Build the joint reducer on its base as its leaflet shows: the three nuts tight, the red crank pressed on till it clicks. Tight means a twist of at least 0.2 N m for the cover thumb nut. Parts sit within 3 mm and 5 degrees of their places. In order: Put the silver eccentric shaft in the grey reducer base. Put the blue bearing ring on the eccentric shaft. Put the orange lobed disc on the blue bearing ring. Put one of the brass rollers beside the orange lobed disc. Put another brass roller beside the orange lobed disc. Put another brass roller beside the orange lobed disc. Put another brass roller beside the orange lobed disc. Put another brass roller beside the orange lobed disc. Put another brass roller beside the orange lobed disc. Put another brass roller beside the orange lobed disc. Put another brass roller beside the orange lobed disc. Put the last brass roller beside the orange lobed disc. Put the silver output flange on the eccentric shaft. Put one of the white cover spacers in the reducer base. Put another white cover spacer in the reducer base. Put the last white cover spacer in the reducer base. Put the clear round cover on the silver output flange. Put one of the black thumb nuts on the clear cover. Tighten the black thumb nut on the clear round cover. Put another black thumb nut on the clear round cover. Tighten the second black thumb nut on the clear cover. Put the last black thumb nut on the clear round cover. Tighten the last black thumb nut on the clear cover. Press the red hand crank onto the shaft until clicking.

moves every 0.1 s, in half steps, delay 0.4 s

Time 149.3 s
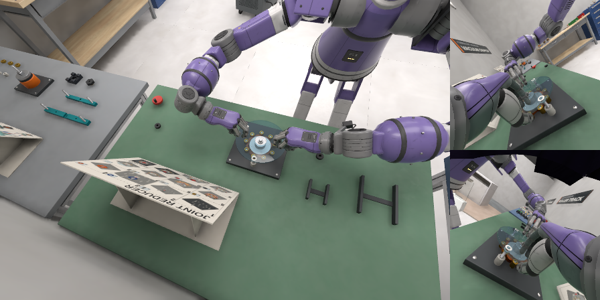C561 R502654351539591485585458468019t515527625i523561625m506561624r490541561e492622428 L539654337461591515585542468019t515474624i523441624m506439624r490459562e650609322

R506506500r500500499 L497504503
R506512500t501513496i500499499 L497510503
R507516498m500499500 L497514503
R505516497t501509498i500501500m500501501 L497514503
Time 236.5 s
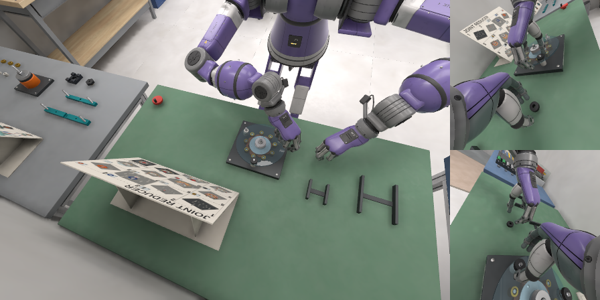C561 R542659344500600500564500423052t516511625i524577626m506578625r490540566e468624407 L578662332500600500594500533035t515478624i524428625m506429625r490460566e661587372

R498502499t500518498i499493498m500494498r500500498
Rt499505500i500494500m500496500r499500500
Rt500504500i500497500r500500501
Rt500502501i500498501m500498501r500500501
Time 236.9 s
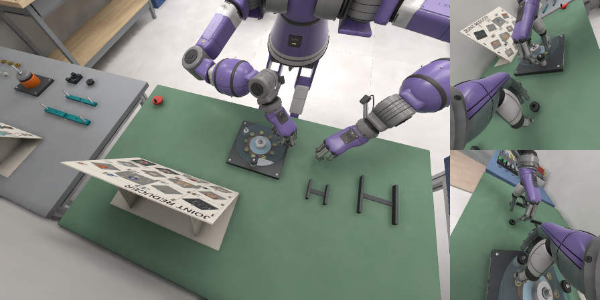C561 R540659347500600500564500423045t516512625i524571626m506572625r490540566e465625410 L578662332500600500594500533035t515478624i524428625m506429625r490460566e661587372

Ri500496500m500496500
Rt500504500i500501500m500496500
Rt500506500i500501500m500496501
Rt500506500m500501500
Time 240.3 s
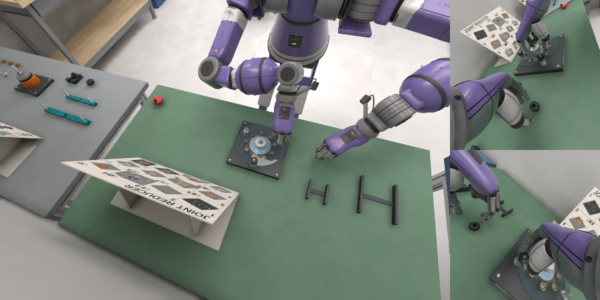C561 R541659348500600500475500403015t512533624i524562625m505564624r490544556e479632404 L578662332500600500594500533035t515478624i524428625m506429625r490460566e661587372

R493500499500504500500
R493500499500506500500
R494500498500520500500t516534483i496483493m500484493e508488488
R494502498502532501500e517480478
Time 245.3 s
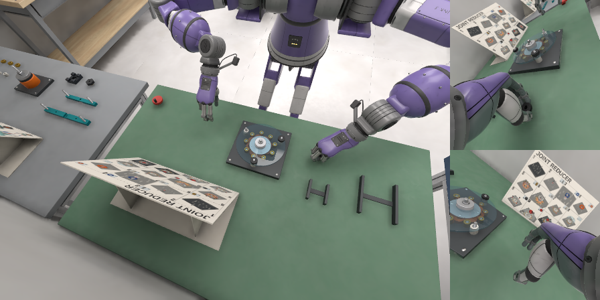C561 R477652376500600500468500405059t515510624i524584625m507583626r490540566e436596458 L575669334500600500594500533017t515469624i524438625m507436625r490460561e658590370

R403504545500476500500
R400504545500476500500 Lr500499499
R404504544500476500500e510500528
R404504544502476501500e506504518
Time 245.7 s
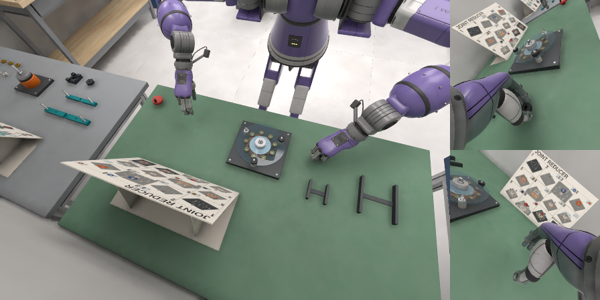C561 R453653387500600500486500401059t515510624i524584625m507583626r490540566e439592481 L575669334500600500594500533017t515469624i524438625m507437625r490459558e658590370

R404504544502476501500e500504506 Lr500499499
R408504542499478502500e497500495
R420506537500480500500e493502486
R430504532502482501500e492504482
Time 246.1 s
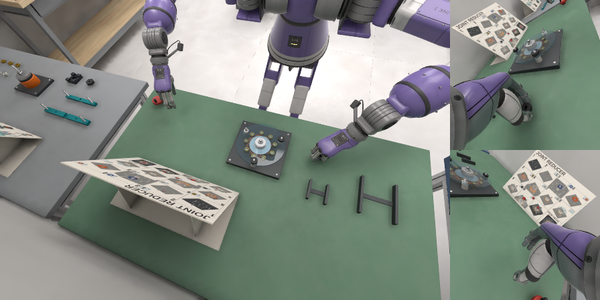C561 R432654396501600500504500400059t515510624i524584625m507583626r490540566e442590491 L575670334500600500594500533017t515469624i524438625m507437625r490458557e658590370

R448502524502486501500
R462502517500490500500
R479500509
hold
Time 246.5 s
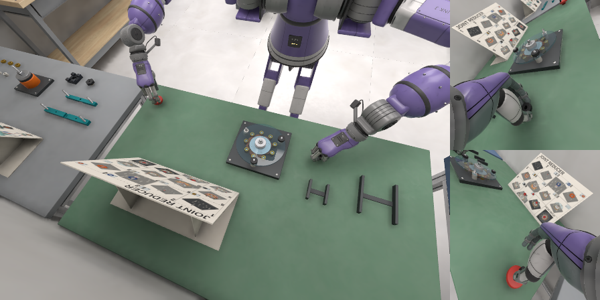C561 R413655405501600500519500402059t515510624i524584625m507583626r490540566e442591490 L575669334500600500594500533017t515469624i524438625m507437625r490457556e658590370

R500500500
hold
L498498499
R500500500499494502500 L496482502
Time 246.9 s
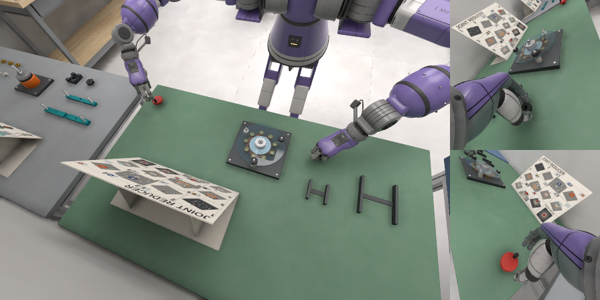C561 R406655408501600500525500403059t515510624i524584625m507583626r490540566e441591487 L575669334500600500594500533017t515469624i524438625m507437625r490457556e658590370

R500500500499486502500 L489464504
R500500500500480500500 L468454512
R500502500503474500500 L445456521
R500502500500470500500 L424460530
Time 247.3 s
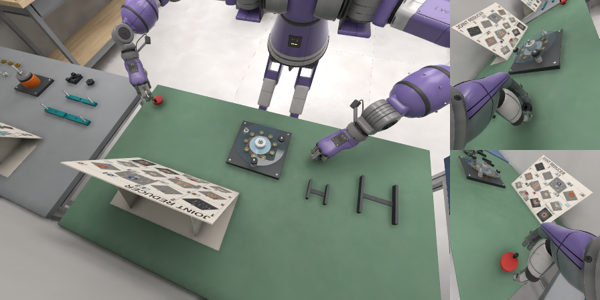C561 R406655408501600500525500403059t515510624i524584625m507583626r490540566e441591487 L575669334500600500594500533017t515469624i524438625m507437625r490457556e658590369

R500500500500468500500 L413464533e446478459
R500500500500466500500 L405466537e430474453
R498500499500466500500 L405470537t502482494m499511495
R500500500500464500500 L403476538t502483495i499508498m499510496
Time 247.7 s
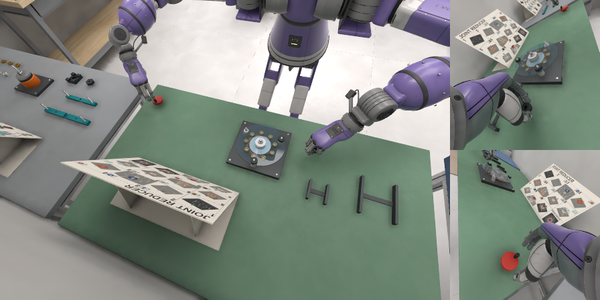C561 R406655408500600500538500407059t515510624i524584625m507583626r490540566e440592484 L568661336500600500594500533017t515469624i524438625m507437625r490457556e656587368

R500498500500466500500 L403482538t502480493i499509497m499511495
R500502500503468500500e493498459 L403486538t502483494i499508497m500510496e408492465
R500502500503468500500 L401484538e403488472
R498500499500472500500 L405488537t502483495e399494479
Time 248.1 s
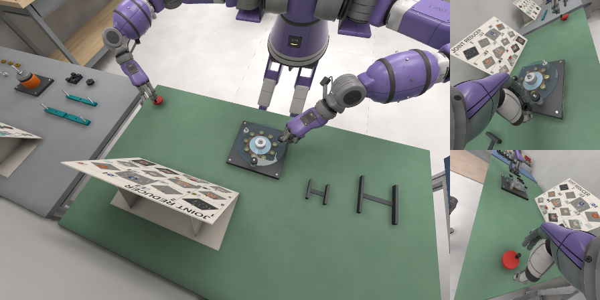C561 R406655408500600499562499422059t515510624i524584625m507583626r490540566e438593477 L546653344500600500594500533017t515469624i524438625m506437625r490457556e643583358

R500502500500476500500 L412494535t502481494e407498485
R500500500502482501500 L426502531t502479493i498509497m499512495
R501496498500486500500 L435506526t502481494i498508498m499511496
L460520516
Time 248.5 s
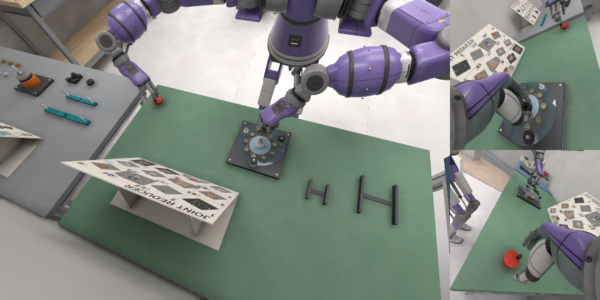C561 R406655408500600500579500439059t515510624i524584625m507583626r490540566e437593469 L525649353500600500594500533017t515470624i524439625m507437625r490457556e623581351

L479526509t502482495i499507498m499510496
L493518502
hold
hold
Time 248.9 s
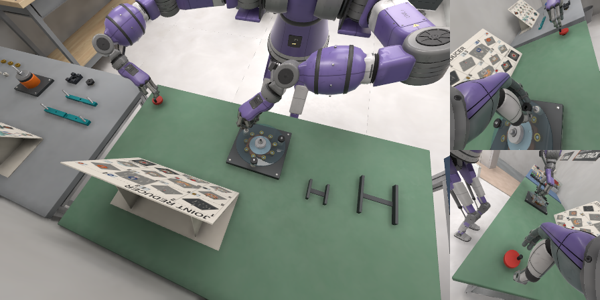C561 R406655408500600500586500449059t515510624i524584625m507583626r490540566e436594464 L510650359500600500594500533017t515470624i524438625m506437625r490457556e605582349

hold
L500504500
L499510502
L499514502
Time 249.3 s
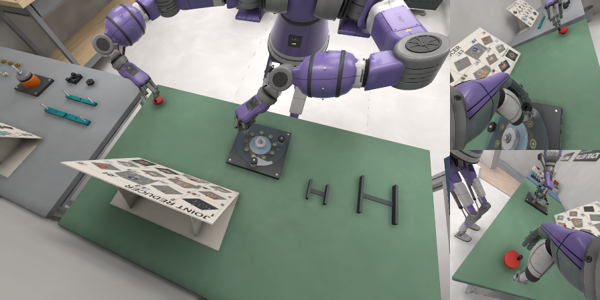C561 R406655408500600500586500449059t515510624i524584625m507583626r490540566e436594464 L508653359500600500594500533017t515470624i524438625m506437625r490457556e602584348

L499516502
L500516500
L500514500500504500500
L502510501500528500500e499486502
L502504501500554500500e497460503
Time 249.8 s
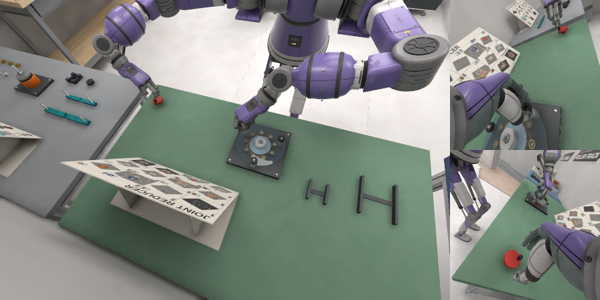C561 R406655408500600500586500449059t515510624i524584625m507583626r490540566e436594464 L508655359500600500594500533017t515470624i524438625m506437625r490457556e601586348

L502502501500566500500t502479492i498509497m500511495
L500502500500562500500t502476492i498510497m500512495
L500502500500560500500t502475490i498511496m500513494e505538497
L500502500500562500500t502475491e507580495
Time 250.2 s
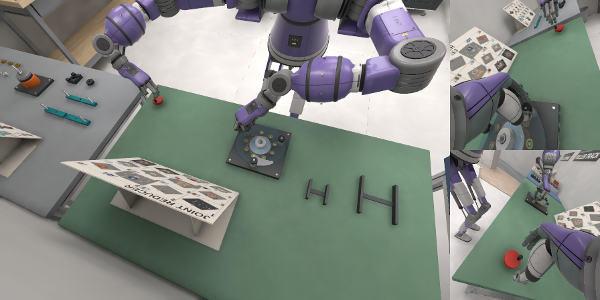C561 R406655408500600500586500449059t515510624i524584625m507583626r490540566e436594464 L508658359500600500595500530017t515470624i524439625m506437625r490457556e601586348

L501502498501574498500m500512495e494598500
L501502498503582500500
L500500500502554501500
L500500503502520501500
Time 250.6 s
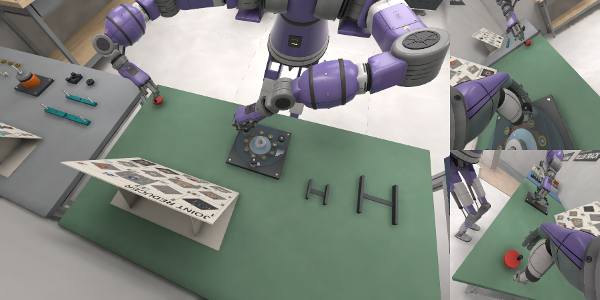C561 R406655408500600500586500449059t515510624i524584625m507583626r490540566e436594464 L508658359500600499598499480016t515470624i524439625m506438625r490457556e601584348

hold
hold
Lt501481493i499508497m500509496
Lt500493498i499503499m500503499
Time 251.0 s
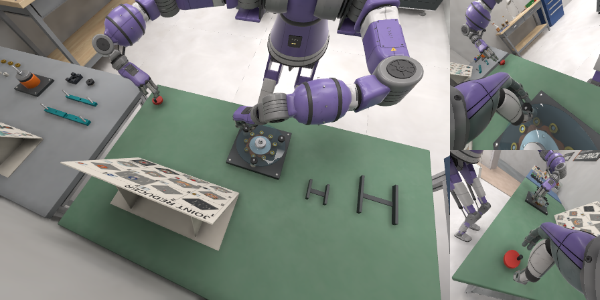C561 R406655408500600500586500449059t515510624i524584625m507583626r490540566e436594464 L509658359500600500577500437016t516470624i524439625m506438625r490457556e598599349

Lt500501500i500499500m500499500
L500500500i500498500
Lt501501500i500498500m500498500
Lt501501500i500497500m500498500
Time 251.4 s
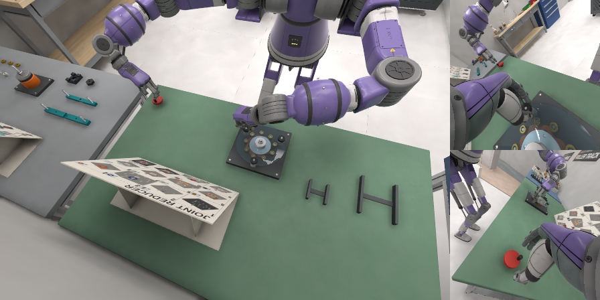C561 R406655408500600500586500449059t515510624i524584625m507583626r490540566e436594464 L509658359499600500576501435017t515470624i524439625m506437625r490457556e597600349

Lt500505500i500494500m500494500r500501502
Lt500510500i500489501m500489500r500501505
Lt500511500i500488501m500489500r500501505
Lt500507500r500501506
Li500496500r500501505
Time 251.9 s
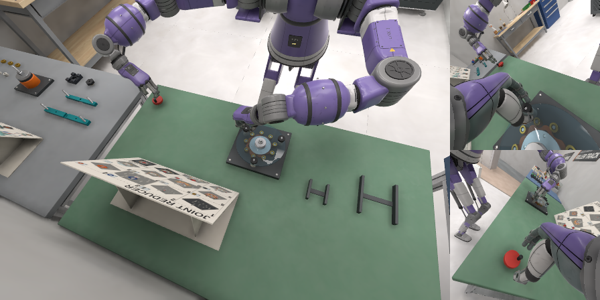C561 R406655408500600500586500449059t515510624i524584625m507583626r490540566e436594464 L508658359500600500576501435023t515473625i524436625m506435625r490457556e597600349

Lr500501504
hold
hold
L499500502r500500501
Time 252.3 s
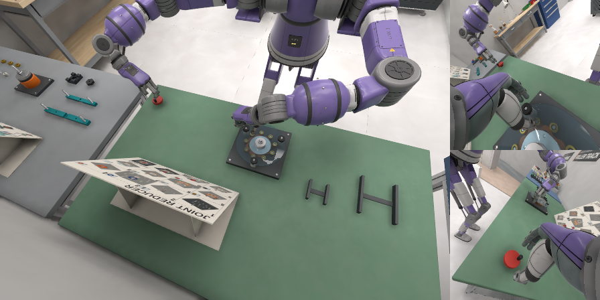C561 R406655408500600500586500449059t515510624i524584625m507583626r490540566e436594464 L508658359500600500576501435045t515483625i524424626m506423625r490459562e597600349

L485504511
L470506519
L465504512
L467500501
L462500510t498493500
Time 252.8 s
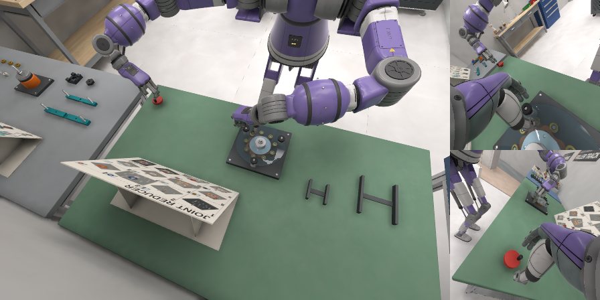C561 R406655408500600500586500449059t515510624i524584625m507583626r490540566e436594464 L508658359500600500576501435046t515484625i524423626m506423625r490460565e597600349

L465502528t499490499
L495500549t501487499e498488499
L531500553500500500500t506486499
L547500517t510493500
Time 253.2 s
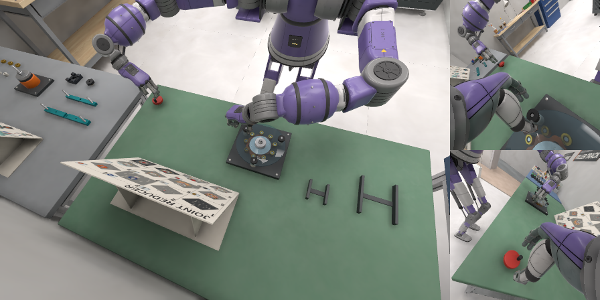C561 R406655408500600500586500449059t515510624i524584625m507583626r490540566e436594464 L502659361500600500576500436054t515492625i524423626m506423625r490460566e591600350

L536500473t504501501
L513502461t500504501
L493502465t497508501
L478500473t493508501
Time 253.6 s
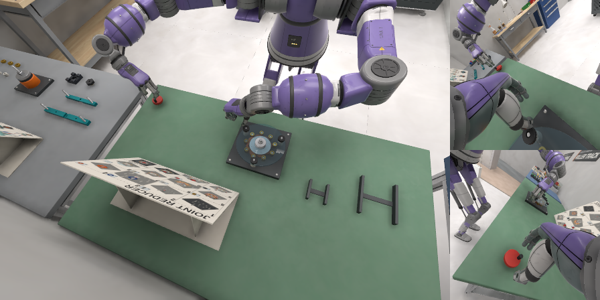C561 R406655408500600500586499449059t515510624i524584625m507583626r490540566e436594464 L501659369500600500576500435042t512480623i524423626m506423625r490460566e590599350

L469500481t489507500
L460500500t488501500
L461500524t488493499
L493498547500502500500t493488499e496488499
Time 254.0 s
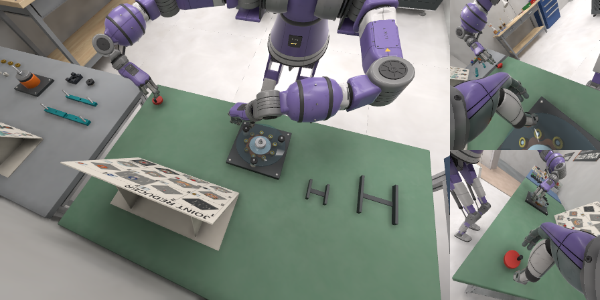C561 R406655408500600500586500449059t515510624i524584625m507583626r490540566e436594464 L505659364500600501576500435042t524480624i524423626m506423625r490460566e594600349

L531498553t500487500
L545500518t507490501
L538502477t511499502
L517502459t508505501
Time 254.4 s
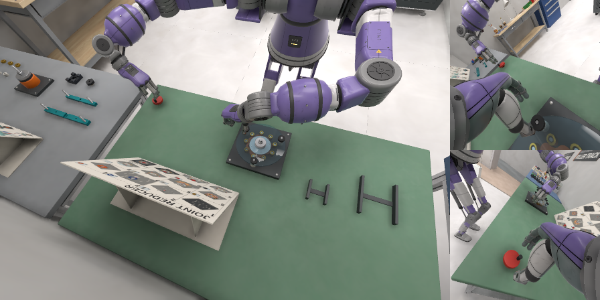C561 R406655407500600500586500449059t515510624i524584625m507583626r490540566e436594464 L499659363500600500576500435057t510494624i524423626m506423625r490460566e588601350

L497504461t505513502
L483504467t499519503
L475504473t493524503
L467506490t489527503
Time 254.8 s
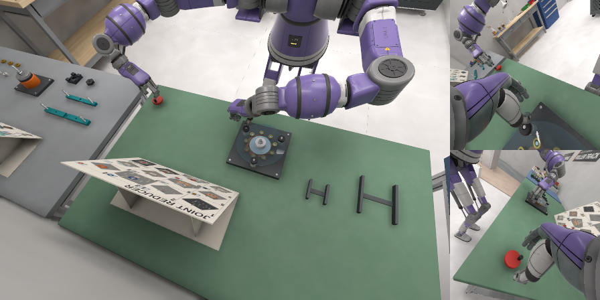C561 R406655408500600500586499449059t515510624i524584625m507583626r490540566e436594464 L505658367500600500576500435032t512470622i524423626m506423625r490460566e594599349

L468506509t483529503e471494506
L501508530t482529501
L537506537t483523499
L549506508t491519498
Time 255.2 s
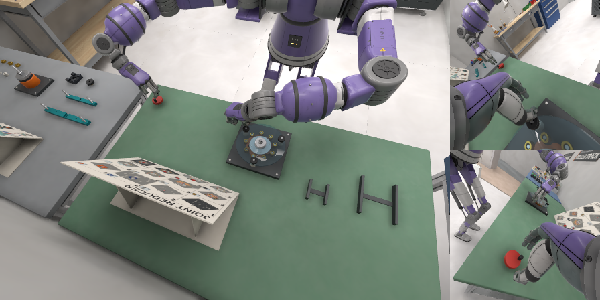C561 R406655408500600500586500449059t515510624i524584625m507583626r490540566e436594464 L501658364500600501576501435031t529469622i524423626m506423625r490460566e591600350

L540506469
L519506450t499520500
L495502456
L478500476t503493501
